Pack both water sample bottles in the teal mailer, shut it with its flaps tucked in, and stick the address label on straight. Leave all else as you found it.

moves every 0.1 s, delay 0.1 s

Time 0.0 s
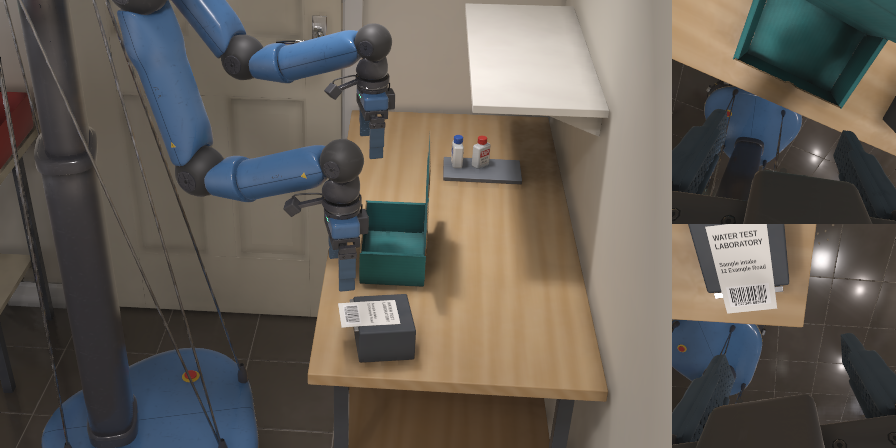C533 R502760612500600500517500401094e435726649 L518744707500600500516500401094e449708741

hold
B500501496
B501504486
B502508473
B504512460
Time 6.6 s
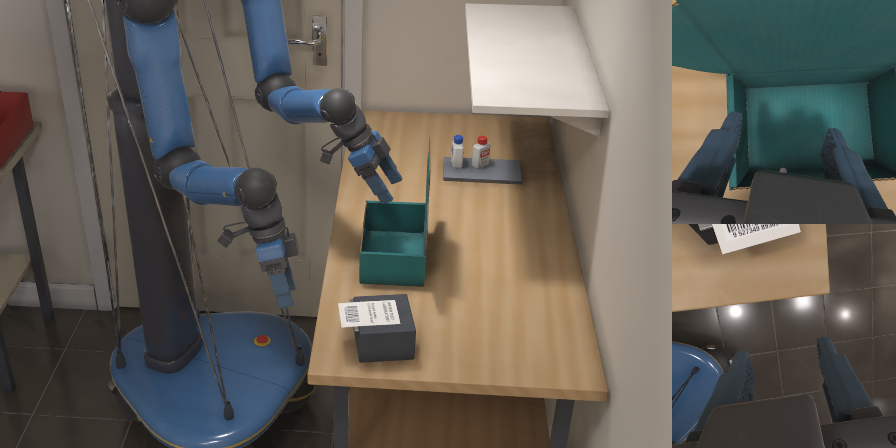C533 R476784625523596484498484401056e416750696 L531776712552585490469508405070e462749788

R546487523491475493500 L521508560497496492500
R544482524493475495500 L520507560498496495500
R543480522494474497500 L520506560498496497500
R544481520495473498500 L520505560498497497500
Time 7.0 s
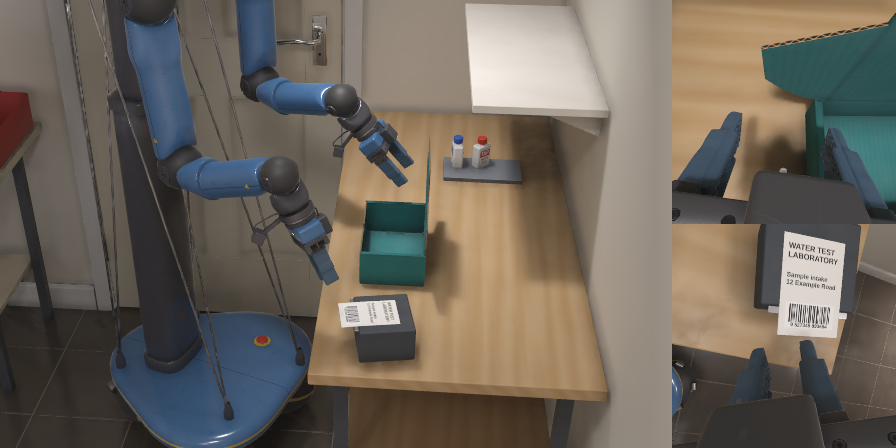C533 R499778636541590484536468413028e418750697 L542780741565575490477507403070e451751806

R544483519496472500500 L520505560498497498500
R544485518497472501500 L520505559498496499500
R545485517497471502500 L521505559499496499500
R545485517497471503500 L521506560499497498500
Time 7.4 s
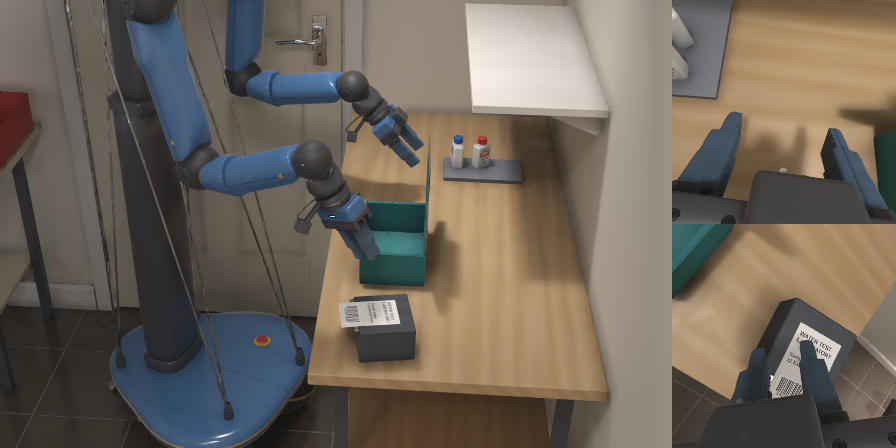C533 R518771645546589496568462437028e430747690 L551782768568573490482503402070e441750810

R543486516497472503500 L521506560498497498500
R540488514497473503500 L520505559498497499500
R535489512497476503500 L517504551499497500500
R529491510498481502500 L514503540499497499500
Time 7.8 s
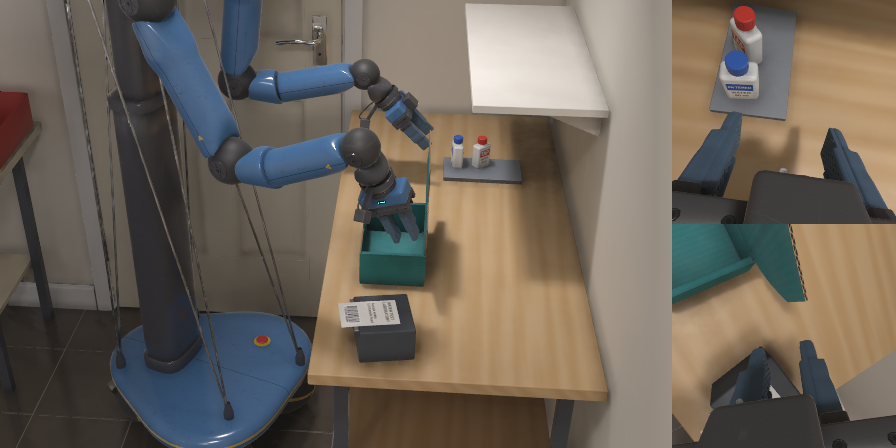C533 R537765651540591511590464474028e448738683 L559784794570571491486501401070e439750805

R516495506499489501500 L508502523
L503500508
R499499499
hold
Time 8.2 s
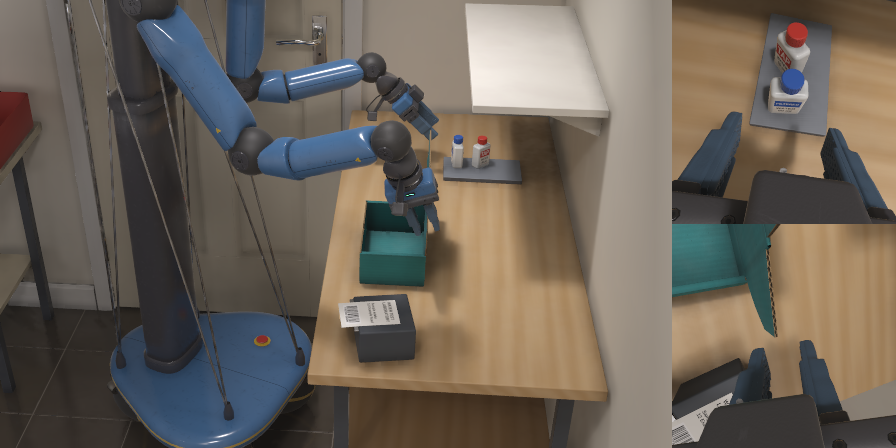C533 R545763654535592516594466492028e457733680 L564785805570571492488500401070e443751803

L501501499
L507508497500498500500
L514515495500496500500
L520520495500494501500
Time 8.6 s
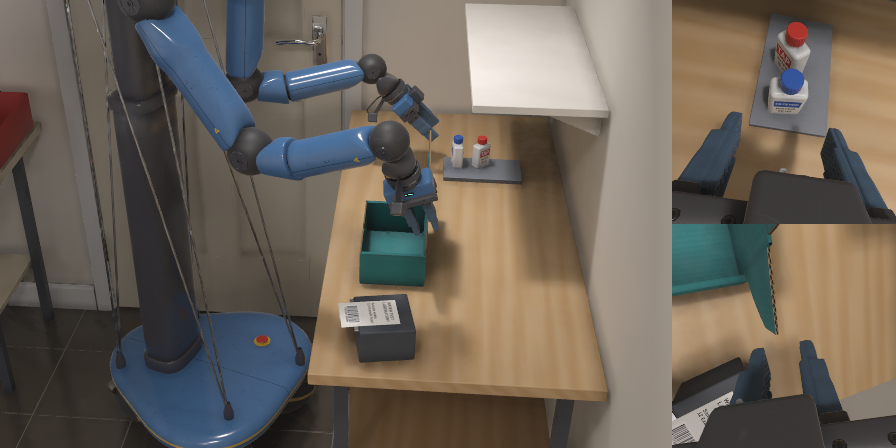C533 R545763654535592516594466492028e457733680 L564787804571570493490500401070e443751803

L522522495500494500500
L521522496
L519520498500499500470
L513513500
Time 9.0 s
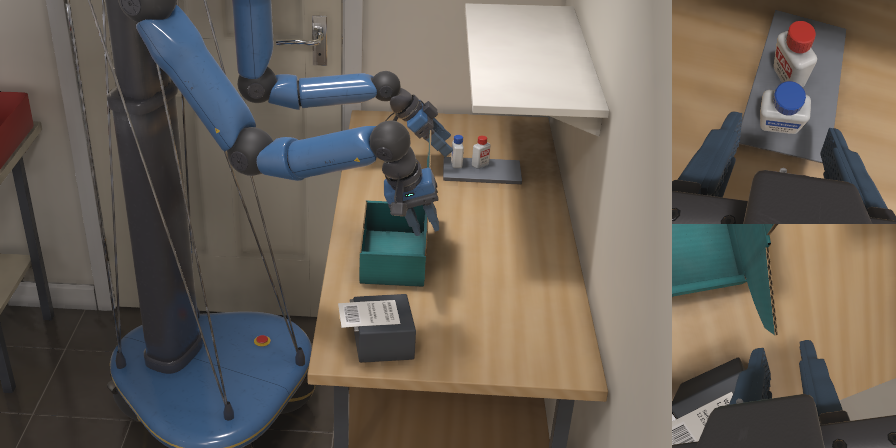C533 R545763654535592516594466492028e457733680 L574796802571571498497500400070e452751804

L507506500
L502502500
L500500500
hold
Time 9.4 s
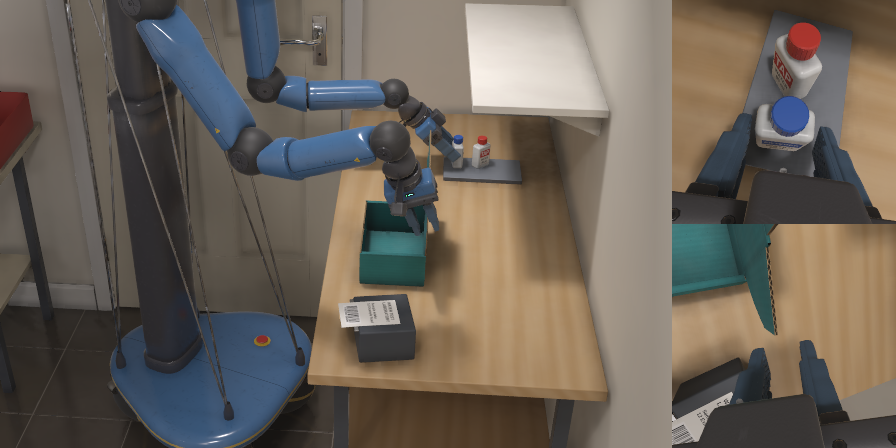C533 R545763654535592516594466492028e457733680 L578800802571571498497500400048e456751804

hold
hold
L500500500500500500495
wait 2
L499484500498498503500
L497468497495495506500
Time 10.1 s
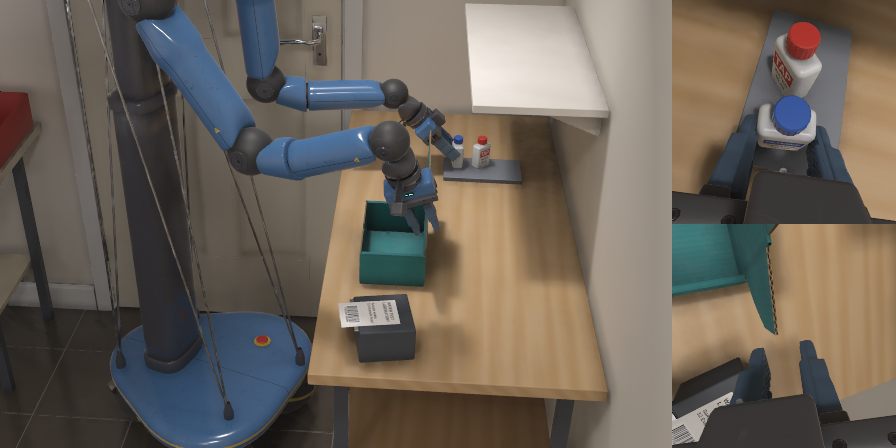C533 R545763654535592516594466492028e457733680 L578800802571571498497500400044e456751804

L489463485491491509500
L479467470488489512500
L471477457487488513500
L467487451487488513500
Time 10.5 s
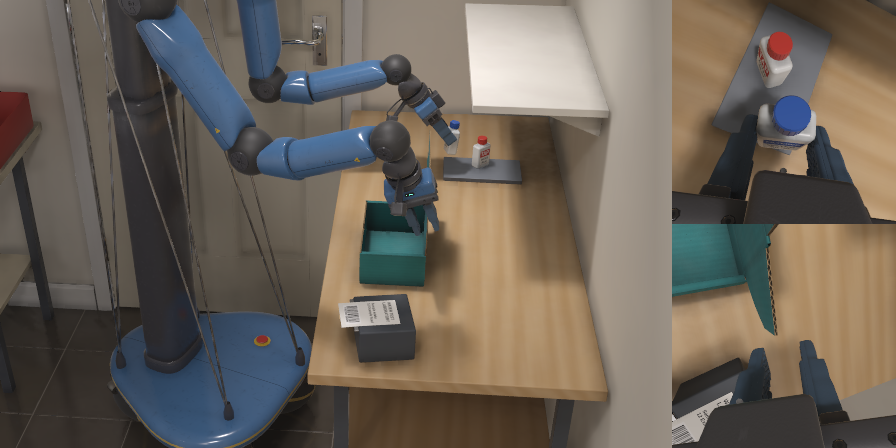C533 R545763654535592516594466492028e457733680 L571785793559580496512486402044e458751804

L465492448486488513500
L465494447486488514500
L466494447486488514500
L468494446485487515500
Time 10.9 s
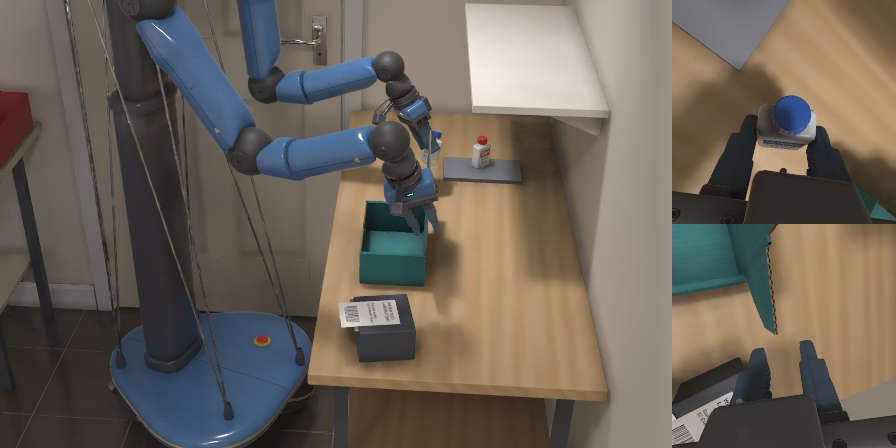C533 R545763654535592516594466492028e457733680 L556782771544589489534472410044e457751803

L469495443484486516500
L471496442484485517500
L474497440484485518500
L477497439483484519500
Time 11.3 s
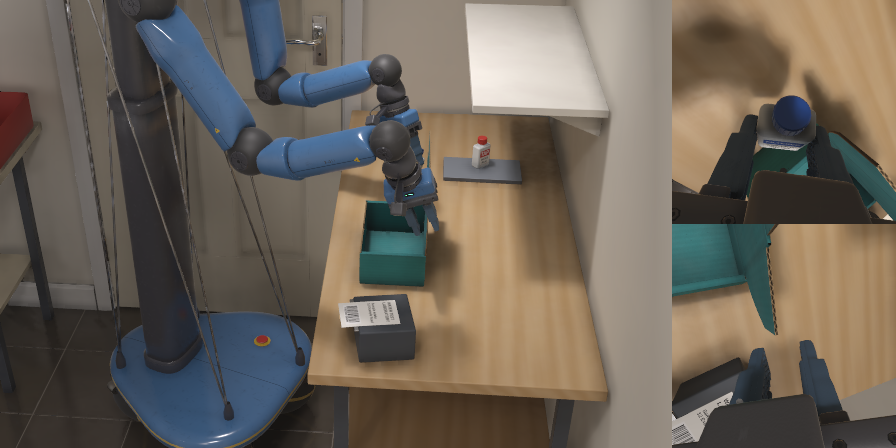C533 R545763654535592516594466492028e457733680 L543780747525594476560465428044e462751799

L481498438482483520500
L484499437481482521500
L487499436481482522500
L489500436481482522500
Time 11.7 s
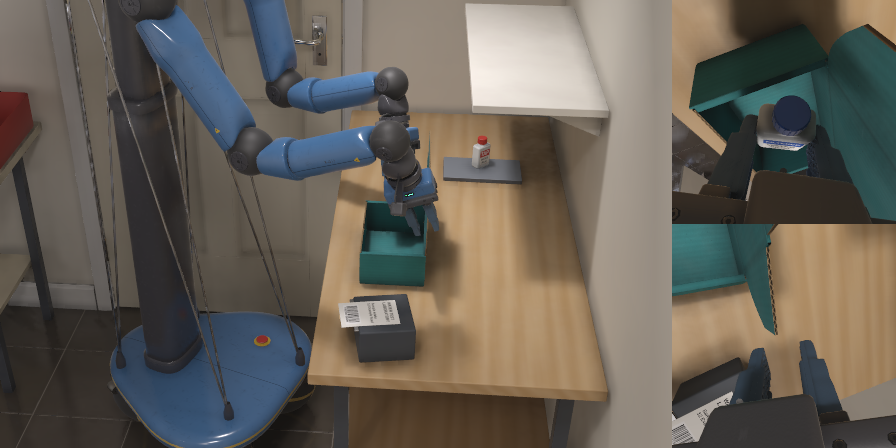C533 R545763654535592516594466492028e457733680 L535780720506590456585472456044e469749792

L490500435481481522500
L491502439481481522500
L494510454485486517500
L497518472491491510500
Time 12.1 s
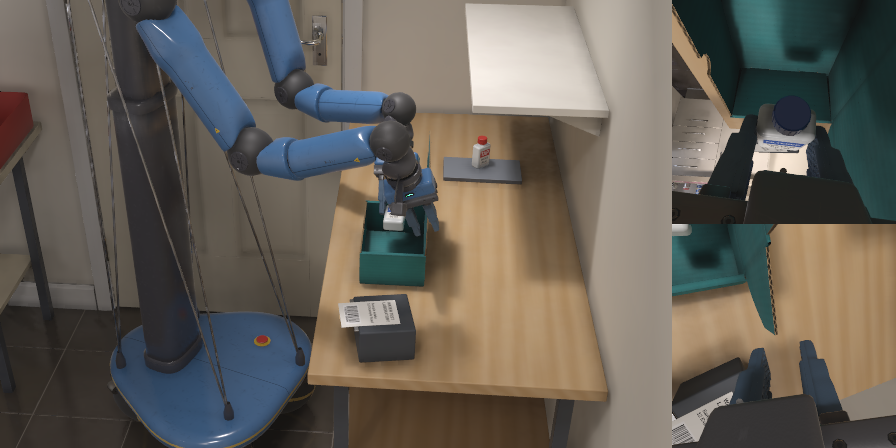C533 R545763654535592516594466492028e457733680 L531781693494575434599495485044e475747785

R500499501 L499514488496496504500
L500504497498499501500
L500499500
hold
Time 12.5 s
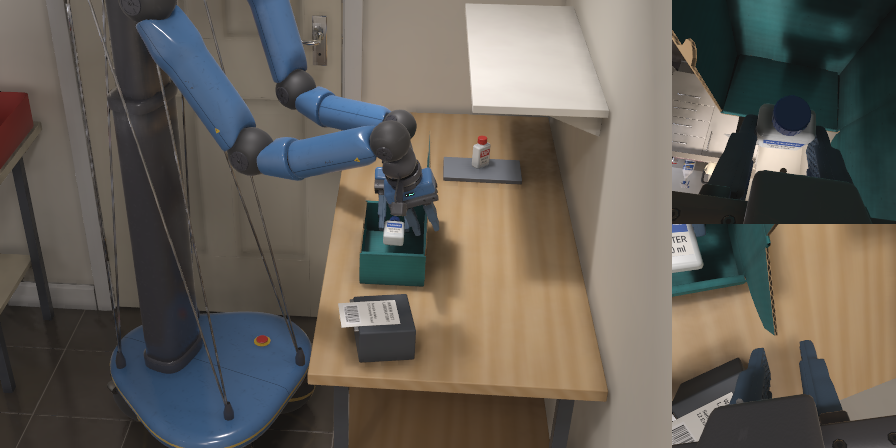C533 R545763654535592516594466492028e457733680 L531786689493571430600500490044e476746784

L499502499
L500512499
L500524500
L501534501
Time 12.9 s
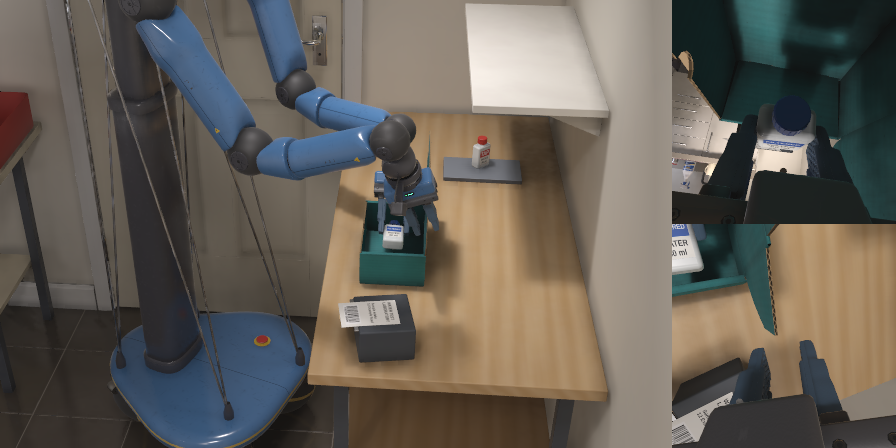C533 R545763654535592516594466492028e457733680 L531790688493571430600500490044e476746783

L501538501
L500534501
L499526501500499500510
L500515500
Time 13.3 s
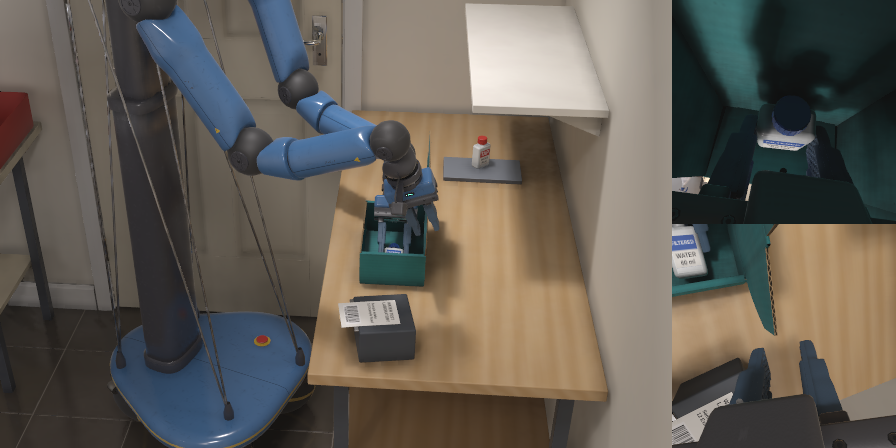C533 R545763654535592516594466492028e457733680 L531805688493571429600500490044e477745782

L500506500
hold
hold
hold
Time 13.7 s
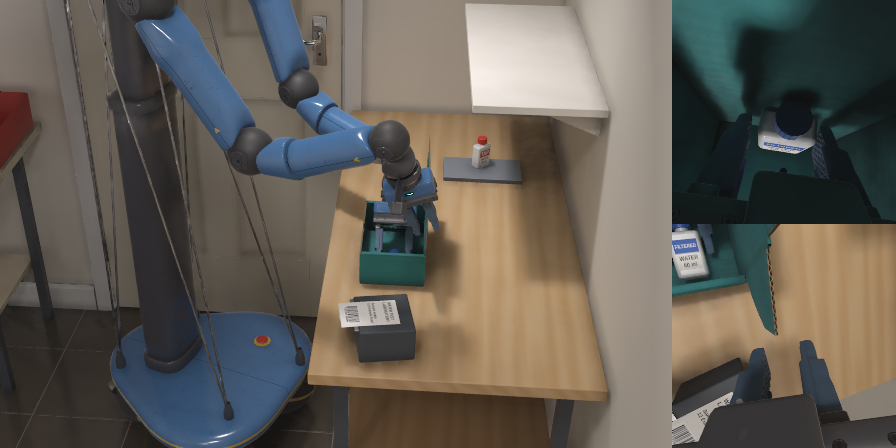C533 R545762654535592516594466492028e457733680 L531808689494571429600500491054e478745782

hold
hold
hold
hold
L500499500
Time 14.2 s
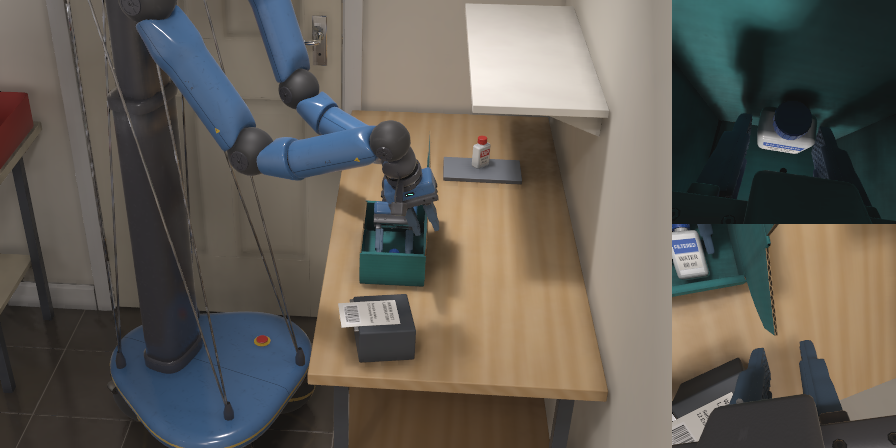C533 R545763654535592516594466492028e457733680 L531808689494571429600500491054e478745782

hold
hold
L500482501
L499464502501502499500
L499454511504507495500
